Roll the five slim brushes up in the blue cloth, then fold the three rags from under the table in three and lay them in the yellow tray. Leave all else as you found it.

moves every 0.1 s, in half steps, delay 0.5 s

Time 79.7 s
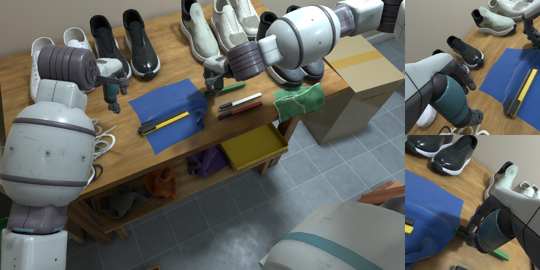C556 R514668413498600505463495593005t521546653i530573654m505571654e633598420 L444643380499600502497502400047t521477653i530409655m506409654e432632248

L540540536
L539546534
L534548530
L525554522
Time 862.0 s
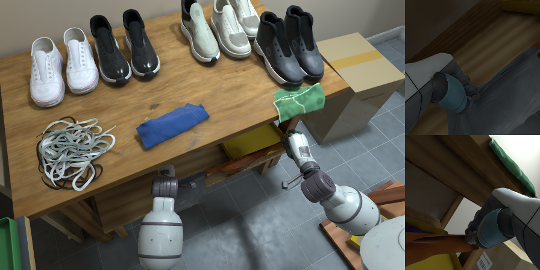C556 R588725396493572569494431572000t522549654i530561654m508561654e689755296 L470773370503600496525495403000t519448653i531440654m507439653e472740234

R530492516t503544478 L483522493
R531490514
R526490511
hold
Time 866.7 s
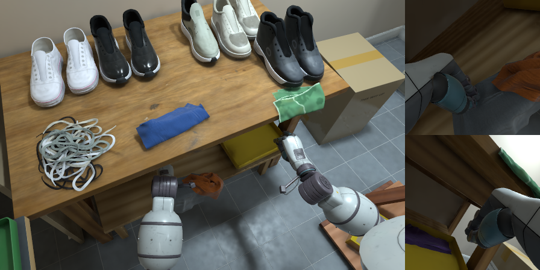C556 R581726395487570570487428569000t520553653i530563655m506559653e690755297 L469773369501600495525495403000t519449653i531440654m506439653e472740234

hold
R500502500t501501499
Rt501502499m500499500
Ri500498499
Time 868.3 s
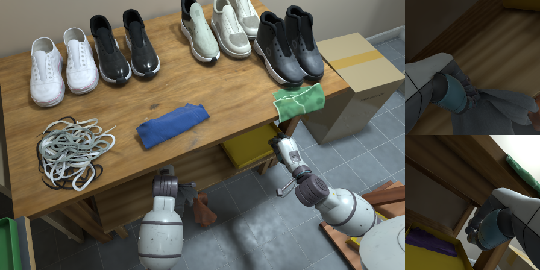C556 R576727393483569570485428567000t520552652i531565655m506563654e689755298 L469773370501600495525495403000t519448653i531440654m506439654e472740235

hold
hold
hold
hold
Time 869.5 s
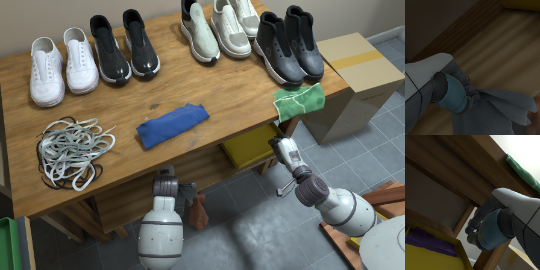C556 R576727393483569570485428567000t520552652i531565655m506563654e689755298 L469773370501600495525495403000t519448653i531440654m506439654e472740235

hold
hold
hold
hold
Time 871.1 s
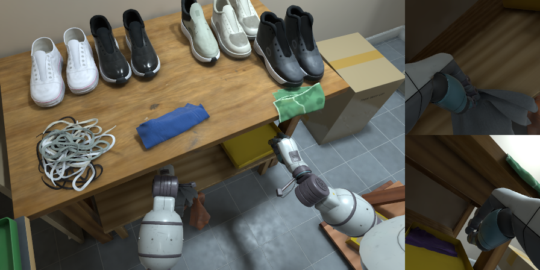C556 R576727393483569570485428567000t520552652i531565655m506563654e689755298 L469773370501600495525495403000t519448653i531440654m506439654e472740235

hold
hold
hold
hold
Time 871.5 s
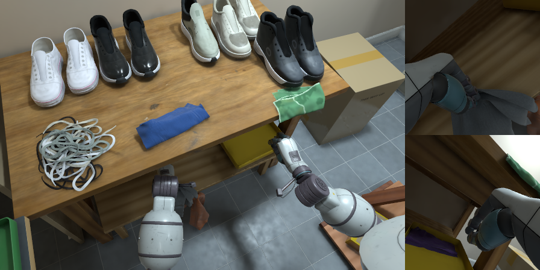C556 R576727393483569570485428567000t520552652i531565655m506563654e689755298 L469773370501600495525495403000t519448653i531440654m506439654e472740235

hold
Re507492517
Re520478538
Re528466552
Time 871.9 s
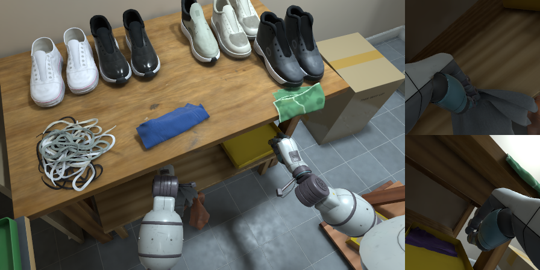C556 R576727393483569570485428567000t520552652i531565655m506563654e689755298 L469773370501600495525495403000t519448653i531440654m506439654e472740235

Re529462554
Re527460555
Re524460553
R498508494499500502500t501498500i500503500m500504500e516474533
R494522481498500507500t501481503i501519503m500515502e507498496
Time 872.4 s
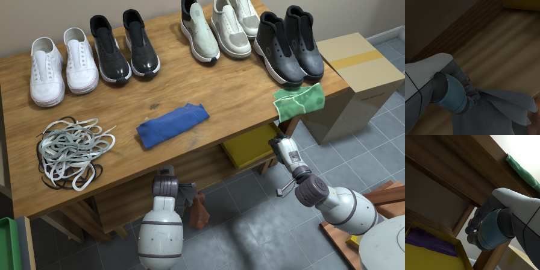C556 R576727393484569571485428567000t520552652i531565655m506563654e693751304 L469773370501600495525495403000t519448653i531440654m506439654e472740235

R490540466500502513500t501462502i503540502m500537502e501520460
R486554454499502519500t500459500i499538499m500539500e498530436
R484564446499502523500i498525497e497534426
R483568443499502523500t500488498m500512498e496532424
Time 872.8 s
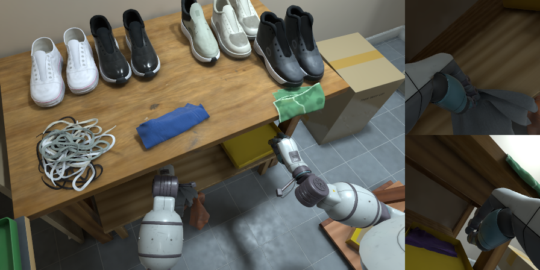C556 R576727393484569571485427567000t520551652i531565655m506563654e697745312 L469773370501600495525495403000t519448653i531440654m506439654e472740235

R483568443501502523500e495528426
R483566444501502523500t501500500i499500500e495524428
R481566445499502525500i500499500e490522432
R478566446497502526500e485520436
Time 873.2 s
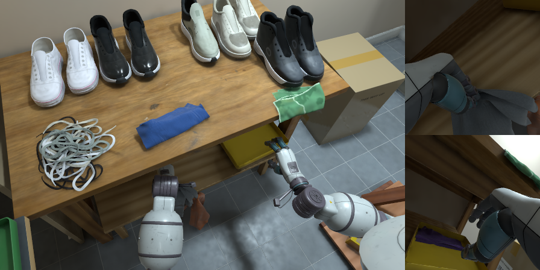C556 R573738384475567570496427568074t520510654i531606655m506604655e698749302 L469773370501600495525495403000t519448653i531440654m506439654e472740235

R470564448495502525500e476522442
R459562454492502523500e465522452
R453558460488500522500e462520476
R449556461486498523500e462518486
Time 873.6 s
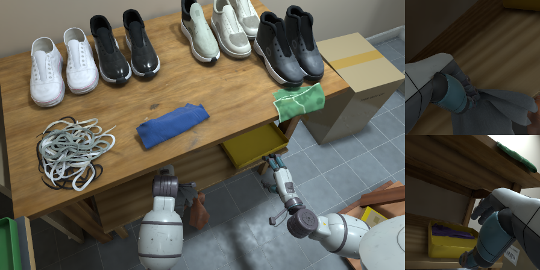C556 R569750373467562571508427568081t521507653i530609655m506608654e697754290 L469773370501600495525495403000t519448653i531440654m506439654e472740235

R447556464486498523500e462514499
R445556462485500521500e463508522
R445556464485500521500e465506542
R447556464486500523500e464504548
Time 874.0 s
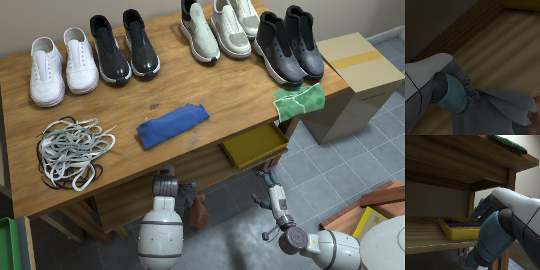C556 R560765362455558568523434571080t521508653i530608655m506608654e690759277 L469773370501600495525495403000t519448653i531440654m506439654e472740235

R447556464486498523500e461504545
R445554464486498523500e457506530
R452550466487498519500e460506527
R465538475489500514500e468504520
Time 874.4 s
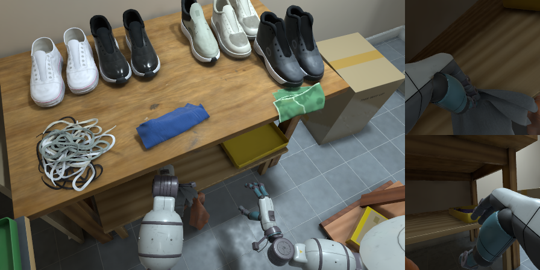C556 R548777354445555563534446577080t521508653i530608655m506608654e682762281 L469773369501600495525495403000t519448653i531440654m506439654e472740235

R479522485492500509500e482502510
Re494500500
hold
R500502500
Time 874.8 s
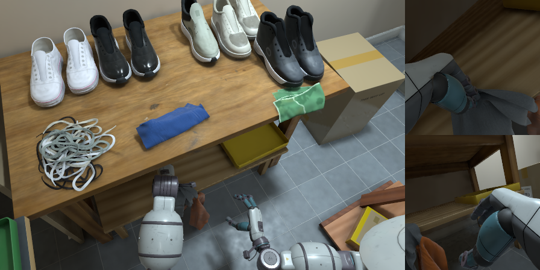C556 R536788346436550558541459581080t521508653i530608655m506608654e673763288 L469773369501600495525495403000t519448653i531440654m506439654e472740235

hold
R494502502500498500500t500504500i500497500m500497500
R485502506t500508500i500494500m500493500
R472502512498498501500t500511500i500491500m500490500
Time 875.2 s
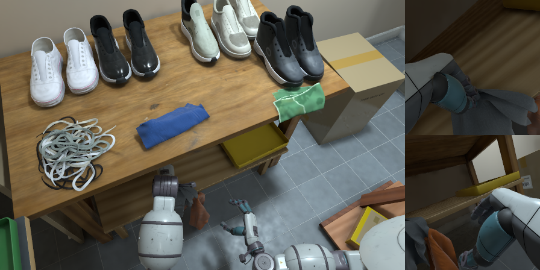C556 R533791345434549556543463583080t521508653i530608655m506608654e670763289 L469773370501600495525495403000t519448653i531440654m506439654e472740235

R459502516498496501500t500511500i500490500m500489500
R453502518499496502500t500501500i500499500m500499500
R454504520497496503500t500505500i500496500m500499500e461502518
R453506518496496501500t500499500m500498500e462502520
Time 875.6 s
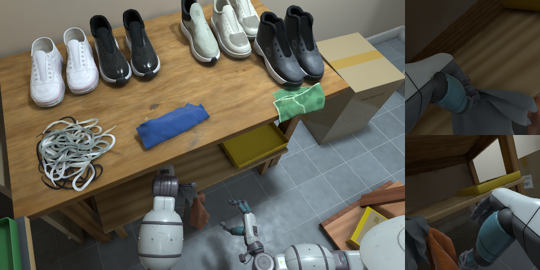C556 R533791345434550556542463583077t522510653i530607655m506606654e670763289 L469773370501600495525495403000t519448653i531440654m506439654e472740235

R454504520496496501500t500503500i500495500m500495500e463500517
R461504516498496501500t500503500m500499500
R468500512498496501500t500511499i500493499m500498500
R481502508t500501500i500499500
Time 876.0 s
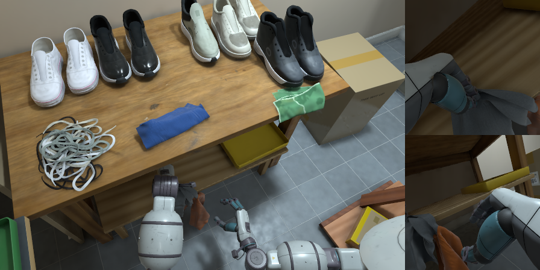C556 R523792349431549553541465584059t521519653i530599655m506598654e662764292 L469773369501600495525495403000t519448653i531440654m506439654e472740235

Rt500502500i500497500m500497500
Rt500496500i500502500m500499500
Rt500498500
Ri500502500m500501500
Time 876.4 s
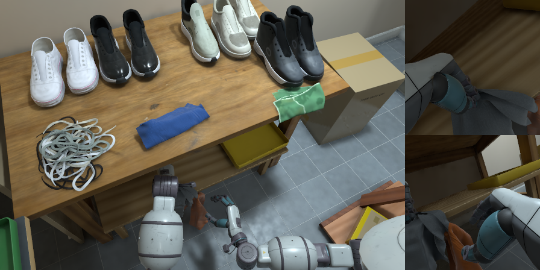C556 R515792352430550551539467586052t522522653i530594655m506595654e656764294 L469773370501600495525495403000t519448653i531440654m506439654e472740235

R496502501t500503500i500496500m500497500
R489502505501500502500t500502500i500499500m500499500
R482502510t500507499i500496499m500498499
R477502515501502502500t500502500i500498500m500498500
R474502518m500499500
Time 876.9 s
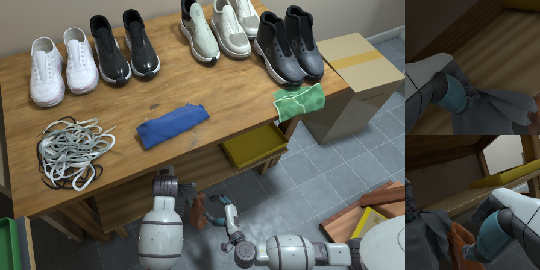C556 R513792353429550550538467586049t521523653i530593654m506593654e654764295 L469773370501600495525495403000t519448653i531440654m506439654e472740235

R472502519502502501500t500506499i500495500m500497500e467498510
R472500519502502501500t500500501i500499500m500499500e468498512
R475502520501504502500t500503500i500498500m500499500e467498510
R478500517t500497501i500502501
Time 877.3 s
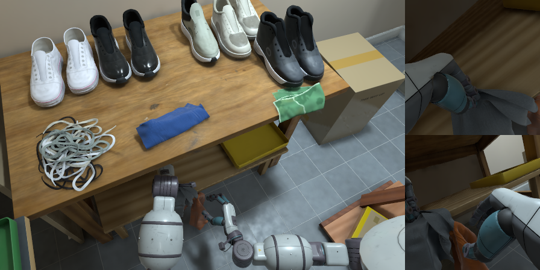C556 R511793354429549550539467586042t522528653i530589654m506591654e652764295 L469773370501600495525495403000t519448653i531440654m506439654e472740235

R483500513i500502500
R490502509502500499500
hold
hold
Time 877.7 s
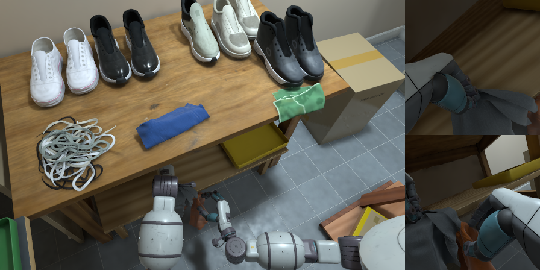C556 R504793359429547553541467585038t521529653i530586654m506588654e643764297 L469773370501600495525495403000t519448653i531440654m506439654e472740235

hold
hold
hold
hold
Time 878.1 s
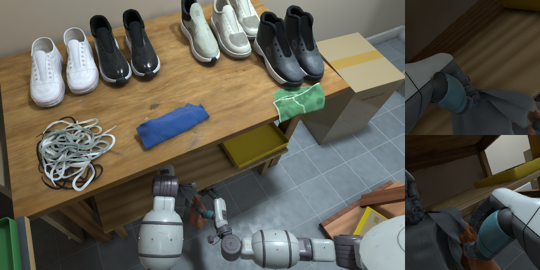C556 R502793361430547553542466584040t521528653i530588654m506588654e641764298 L469773370501600495525495403000t519448653i531440654m506439654e472740235

Ri500500501
hold
hold
R500500500
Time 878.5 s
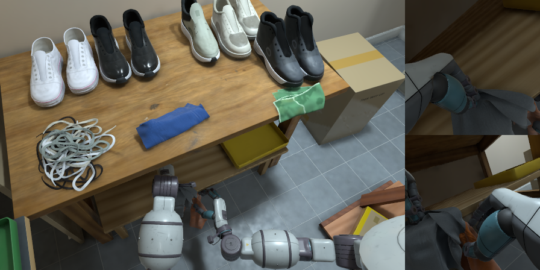C556 R502793361430547553542466584040t521528653i530588654m506588654e641764298 L469773370501600495525495403000t519448653i531440654m506439654e472740235

hold
hold
hold
hold
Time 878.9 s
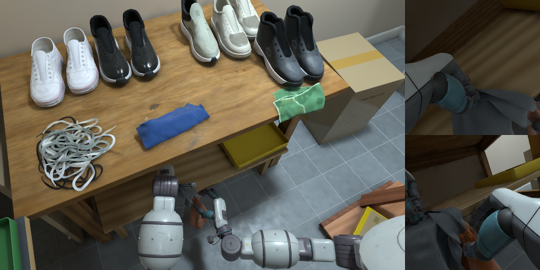C556 R502793361430547553542466584040t521528653i530588655m506588654e641764298 L469773370501600495525495403000t519448653i531440654m506439654e472740235

hold
Rt500503500i500495500m500499501
Rt500506500i500492500m500496501
Ri500492499m500495500
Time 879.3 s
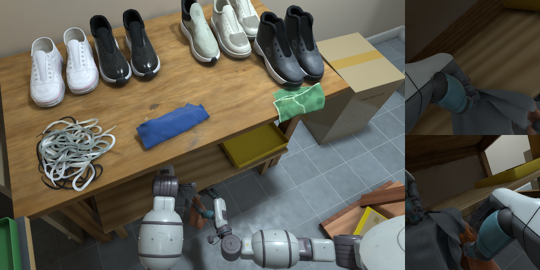C556 R502793361430547553542466584040t521528653i530588655m506588654e641764298 L469773370501600495525495403000t519448653i531440654m506439654e472740235

Rt500505500i500492500m500494500
Rt500504500i500493500m500494500
Rt500504500i500494500m500495500
Rt500505500i500493500m500494500
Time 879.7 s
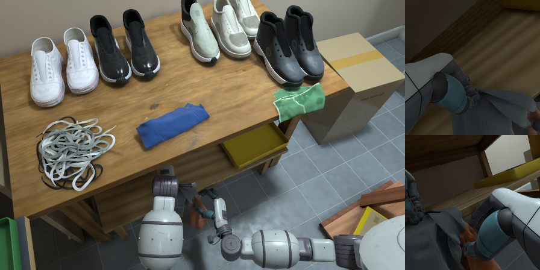C556 R502793361430547553542466584037t522529653i530586655m506588655e641764298 L469773370501600495525495403000t519448653i531440654m506439654e472740235

Rt500505500i500493500m500494500
Rt500505500i500493500m500495500
Rt500505500i500492499m500494500
Rt499505500i500492499m500494500
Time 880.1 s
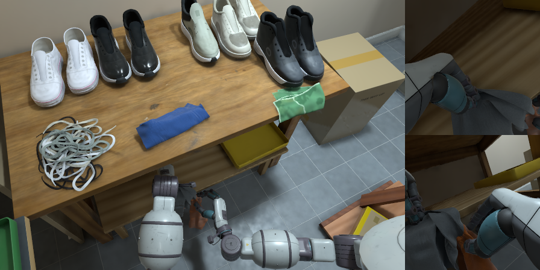C556 R502793361430547553542466584022t522535653i530576655m506581655e641764298 L469773370501600495525495403000t519448653i531440654m506439654e472740235

Rt499505500m500494500
Rt500506500m500494500
Rt500507500m500494500
Rt500508499m500494499
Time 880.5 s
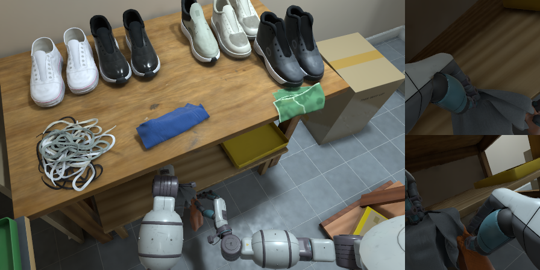C556 R502793361430547553542466584009t522541654i530568655m506574655e641764298 L469773370501600495525495403000t519448653i531440654m506439654e472740235

Rt501506498i500495498m500498499
Rt501513496i499490497m500497499
Rt502518494i499486495m500496498
Rt502521493i499484494m500495498
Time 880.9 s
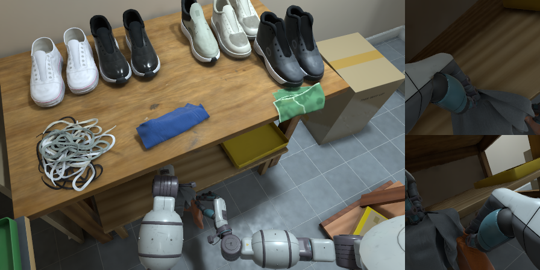C556 R502793361430547553542466584000t521545654i530564655m506565655e641764298 L469773370501600495525495403000t519448653i531440654m506439654e472740235

hold
hold
hold
hold
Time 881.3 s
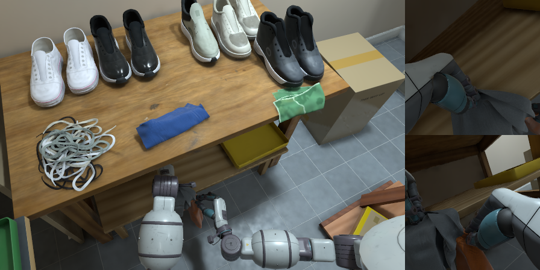C556 R502793361430547553542466584000t521547654i530565656m506562654e641764298 L469773370501600495525495403000t519448653i531440654m506439654e472740235

hold
hold
hold
hold
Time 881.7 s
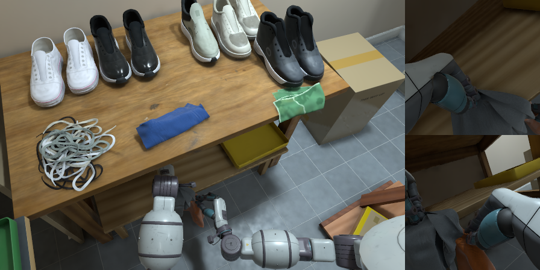C556 R502793361430547553542466584000t521548654i531564656m506559653e641764298 L469773370501600495525495403000t519448653i531440654m506439654e472740235

hold
hold
hold
hold
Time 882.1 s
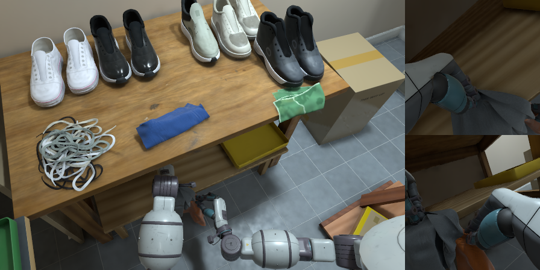C556 R502793361430547553542466584000t521548654i531564656m506559653e641764298 L469773370501600495525495403000t519448653i531440654m506439654e472740235

hold
hold
hold
hold
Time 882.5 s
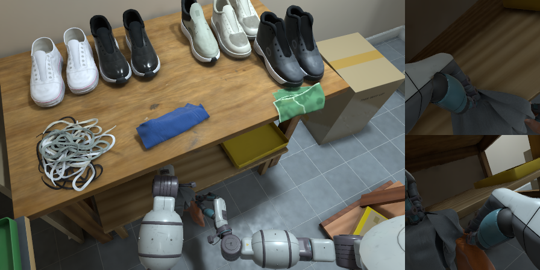C556 R502793361430547553542466584000t521548654i531564656m506559653e641764298 L469773370501600495525495403000t519448653i531440654m506439654e472740235

hold
hold
hold
hold
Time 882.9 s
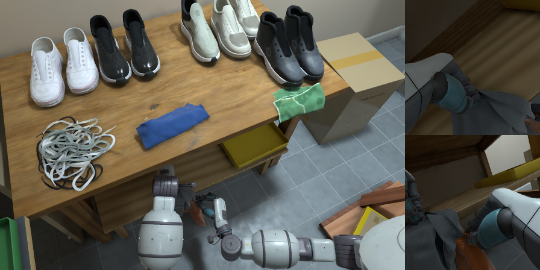C556 R502793361430547553542466584000t521548654i531564656m506559653e641764298 L469773370501600495525495403000t519448653i531440654m506439654e472740235

hold
hold
hold
hold
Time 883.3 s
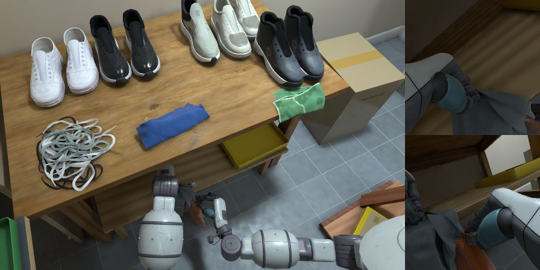C556 R502793361430547553542466584000t521548654i531564656m506559653e641764298 L469773370501600495525495403000t519448653i531440654m506439654e472740235

hold
hold
hold
hold
